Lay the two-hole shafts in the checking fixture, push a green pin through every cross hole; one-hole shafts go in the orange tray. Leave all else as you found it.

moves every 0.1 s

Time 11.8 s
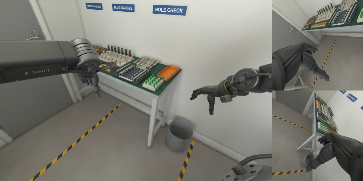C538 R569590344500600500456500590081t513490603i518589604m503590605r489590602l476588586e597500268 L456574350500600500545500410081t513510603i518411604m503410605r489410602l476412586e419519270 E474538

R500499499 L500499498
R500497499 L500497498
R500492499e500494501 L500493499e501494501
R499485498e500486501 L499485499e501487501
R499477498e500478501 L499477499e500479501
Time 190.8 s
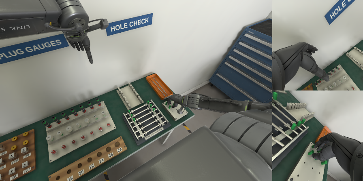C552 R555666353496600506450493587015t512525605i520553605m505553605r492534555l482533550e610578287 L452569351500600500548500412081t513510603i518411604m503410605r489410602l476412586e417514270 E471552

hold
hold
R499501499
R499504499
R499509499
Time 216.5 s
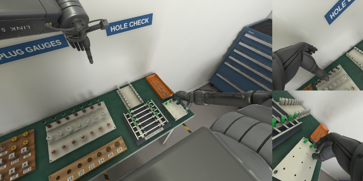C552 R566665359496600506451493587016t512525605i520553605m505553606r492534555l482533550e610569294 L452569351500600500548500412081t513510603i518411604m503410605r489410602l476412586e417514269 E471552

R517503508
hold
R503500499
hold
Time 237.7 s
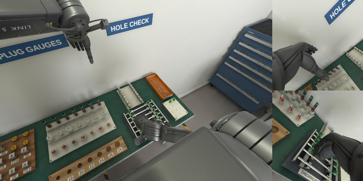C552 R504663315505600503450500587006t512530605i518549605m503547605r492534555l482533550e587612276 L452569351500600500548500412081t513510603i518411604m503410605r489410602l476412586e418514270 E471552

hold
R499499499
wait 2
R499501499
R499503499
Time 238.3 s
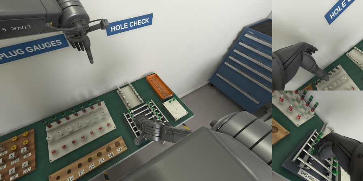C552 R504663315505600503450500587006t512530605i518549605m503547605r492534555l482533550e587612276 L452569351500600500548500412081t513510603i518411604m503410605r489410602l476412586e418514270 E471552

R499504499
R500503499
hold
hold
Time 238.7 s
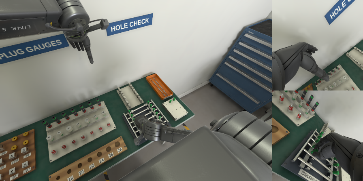C552 R504664315505600503450500587005t512530605i518549605m503547605r492534555l482533550e587612276 L452569352500600500548500412081t513510603i518411604m503410605r489410602l476412586e418514270 E471552

R500501499
hold
hold
hold
R500502499
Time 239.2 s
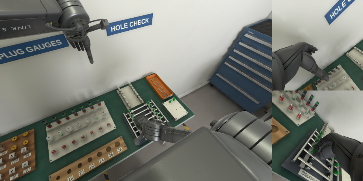C552 R504664315505600503450500587005t512530605i518548605m503547605r492534555l482533550e587612276 L452569352500600500548500412081t513510603i518411604m503410605r489410602l476412586e418514270 E471552

R500504499500500501500
R500507499
R500507499
R500506499
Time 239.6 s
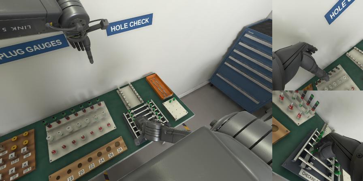C552 R504666316504600503450500587005t512530605i518548605m503547605r492534555l482533550e587612276 L452569352500600500548500412081t513510603i518411604m503410605r489410602l476412586e418514270 E471552

hold
hold
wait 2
Rt501500500i500499500
Rt500499500i500499500
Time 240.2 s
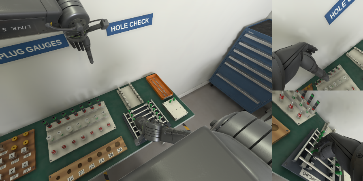C552 R504667316504600503450500587006t512530605i518549605m503547605r492534555l482533550e587612275 L452569352500600500548500412081t513510603i518411604m503410605r489410602l476412586e418514270 E471552

R500499499i500501500m500501500
R500496498t500499500i500502500m500502500
R501489498501500501500t500498500i500503500m500503500
R503482497502500502500t500497500i500503500m500504500
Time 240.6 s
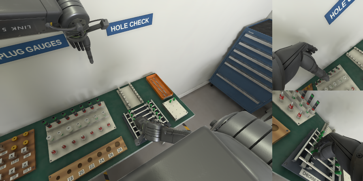C552 R504666315504600503450500587010t512528605i518551605m503549605r492534555l482533550e587612275 L452569352500600500548500412081t513510603i518411604m503410605r489410602l476412586e418514270 E471552

R507483494505500506500
R512489492508500509500i501501500m501503500
R511500491508500509500e520487485
R508508493507500507500i501500500m501501500e513492488
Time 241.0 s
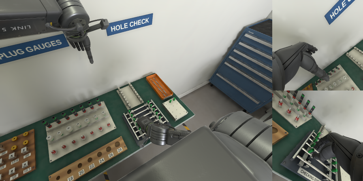C552 R507662314496600509451490586015t512525605i519553605m504553605r492534555l482533550e593608272 L452569351500600500548500412081t513510603i518411604m503410605r489410602l476412586e418514270 E471552

R504514495e504498492
R501516497m501500500
R500514498i501501500
R500512499500500500500
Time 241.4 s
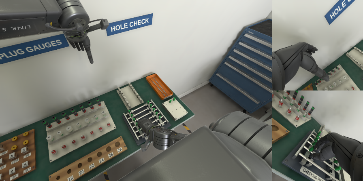C552 R507666313492599513451485586015t512525605i519552605m505553605r492534555l482533550e594608270 L452569352500600500548500412081t513510603i518411604m503410605r489410602l476412586e418514270 E471552

hold
hold
Ri501502502
hold
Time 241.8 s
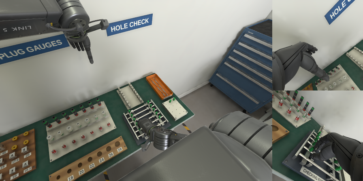C552 R507666314491599514451484586015t512525605i520552604m505553605r492534555l482533550e594608270 L452569352500600500548500412081t513510603i518411604m503410605r489410602l476412586e418514271 E471552

Ri501503503
hold
R502508498
R502505498i501505502
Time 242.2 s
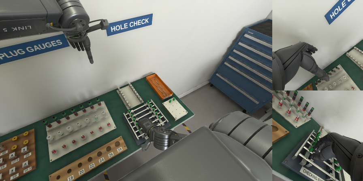C552 R507666314491599514451483586014t512525605i520551605m505553605r492534555l482533550e594608270 L452569352500600500548500412081t513510603i518411604m503410605r489410602l476412586e418514271 E471552

R504499501
R507491507
R517487517498500498500
R529487529i500501500
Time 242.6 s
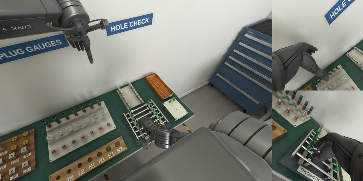C552 R510664315492599512451486586017t512525605i521556607m505553605r492534555l482533550e596605271 L452569352500600500548500412081t513510603i518411604m503410605r489410602l476412586e418514270 E471552

R540491539498500499500i499498499
R547496547498500499500
R551499551498500498500e522454536
R552500554498500498500i500499499e518454535
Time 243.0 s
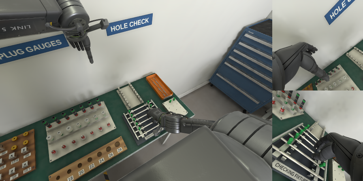C552 R523662329494599510451488586016t512525605i520554606m505553605r492534555l482533550e604593281 L452569352500600500548500412081t513510603i518411604m503410605r489410602l476412586e417514270 E471552

R552500554498500498500e514455533
R552500554e509459530
R552501553498500499500e505464527
R552501552498500498500e501470525
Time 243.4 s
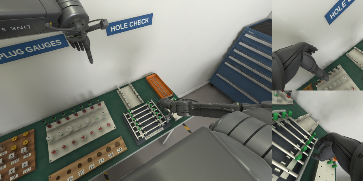C552 R540663346495600507450491586015t512525605i520553605m505553605r492534555l482533550e608579291 L452569351500600500548500412081t513510603i518411604m503410605r489410602l476412586e417514270 E471552

R549502549e497477524
R545504544499501499500e495485520
R536505536
R525505525
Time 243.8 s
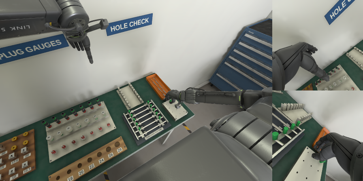C552 R554664361496600505450493587015t512525605i520553605m505553605r492534555l482533550e606573298 L452569351500600500548500412081t513510603i518411604m503410605r489410602l476412586e417514269 E471552

R515503514
R507502505501500499500
hold
hold
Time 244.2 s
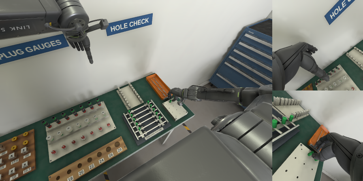C552 R558666365496600506450493587015t512525605i520553605m505553605r492534555l482533550e606573299 L452569351500600500548500412081t513510603i518411604m503410605r489410602l476412586e417514269 E471552

hold
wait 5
R499499497
hold
hold
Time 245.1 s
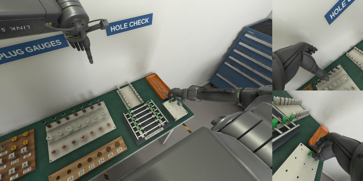C552 R558666365496600506451493587015t512525605i520553605m505553605r492534555l482533550e606573299 L452569351500600500548500412081t513510603i518411604m503410605r489410602l476412586e417514269 E471552

hold
R500500497
R500502497
R500506497
R500509497
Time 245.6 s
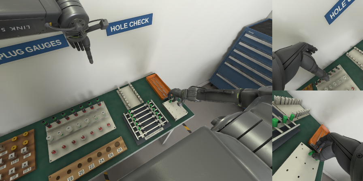C552 R558667365497600506450493587015t512525605i520553605m505553605r492534555l482533550e606574299 L452569351500600500548500412081t513510603i518411604m503410605r489410602l476412586e417514270 E471552

R500510497
R500509497
R500507498
R500505498
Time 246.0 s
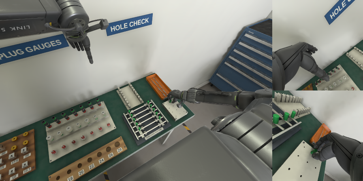C552 R558670364497600506450493587015t512525605i520553605m505553605r492534555l482533550e605577298 L452569351500600500548500412081t513510603i518411604m503410605r489410602l476412586e417514269 E471552

hold
hold
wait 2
Rt501505499i498495500m498494500
hold
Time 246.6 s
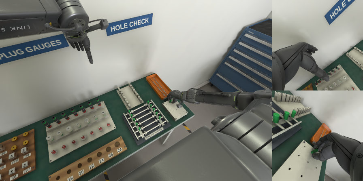C552 R558671364497600506450493587014t512526605i519552605m505552605r492534555l482533550e604578298 L452569351500600500548500412081t513510603i518411604m503410605r489410602l476412586e417514269 E471552

hold
hold
Rt500502500i499497500
Rt500503501i499496500m500499500
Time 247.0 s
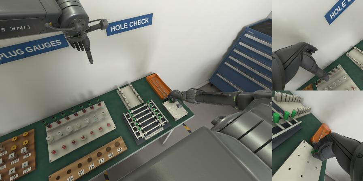C552 R558671364497600506450493587007t513528604i518549606m503547605r492534555l482533550e604578298 L452569351500600500548500412081t513510603i518411604m503410605r489410602l476412586e417514269 E471552

Rt500505500i499495499m500498499
Rt500506500i500494499
Rt500506499i500494498m501497499
Rt500507497i500494497
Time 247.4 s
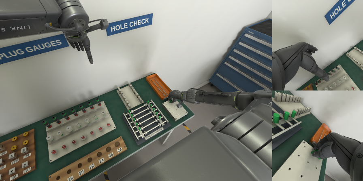C552 R558671364497600506450493587006t513529606i518548606m503547605r492534555l482533550e605577298 L452569351500600500548500412081t513510603i518411604m503410605r489410602l476412586e417514270 E471552

hold
hold
Rt499501499i500501500m499500500
hold
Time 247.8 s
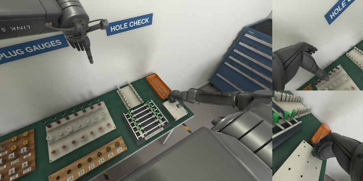C552 R558671364497600506450493587006t513529605i518548605m504547606r492534555l482533550e604578298 L452569351500600500548500412081t513510603i518411604m503410605r489410602l476412586e417514269 E471552

R500497498t499502499m498500499
R499495498t500503499i500498500
R499489499t500504499i500497500m500499498
R499481498i500495500m501498499
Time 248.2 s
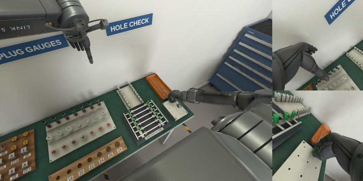C552 R558670364497600506450493587006t512529604i518549606m502547605r492534555l482533550e605577298 L452569351500600500548500412081t513510603i518411604m503410605r489410602l476412586e417514269 E471552

R499472496
R497464491
R492464480
R485469466
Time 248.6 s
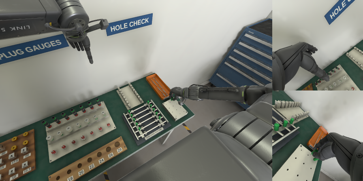C552 R558660363497600506451493587006t512529604i518548607m503547605r492534555l482533550e608568298 L452569351500600500548500412081t513510603i518411604m503410605r489410602l476412586e417514269 E471552

R478479452e505464505
R472487442
R468494438
R468499437
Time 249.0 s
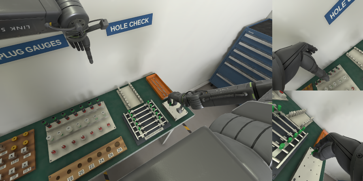C552 R550655347497600506450493587006t512529604i518548607m503547605r492534555l482533550e609558300 L452569351500600500548500412081t513510603i518411604m503410605r489410602l476412586e417514270 E471552

R472503442
R477507449
R483509460
R488509473
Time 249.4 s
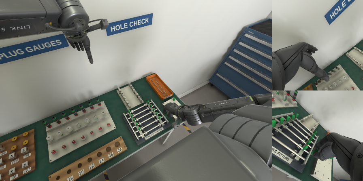C552 R542657330497600506451493587006t512529604i518548607m503547605r492534555l482533550e611566293 L452569351500600500548500412081t513510603i518411604m503410605r489410602l476412586e417514270 E471552

R492506484
R496504492
hold
hold
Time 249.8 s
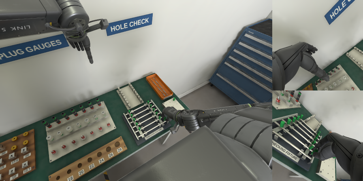C552 R540659327497600506451493587006t512529604i518548607m503547605r492534555l482533550e611570290 L452569351500600500548500412081t513510603i518411604m503410605r489410602l476412586e417514270 E471552

hold
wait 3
R500499500
hold
hold
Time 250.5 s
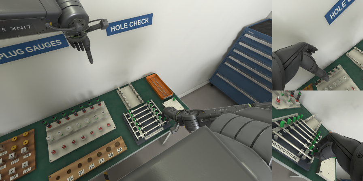C552 R540659327497600506450493587006t512529604i518548607m503547605r492534555l482533550e611570290 L452569351500600500548500412081t513510603i518411604m503410605r489410602l476412586e417514270 E471552

hold
R500501496502500502500
R500504494505500505500
R500507491509500508500
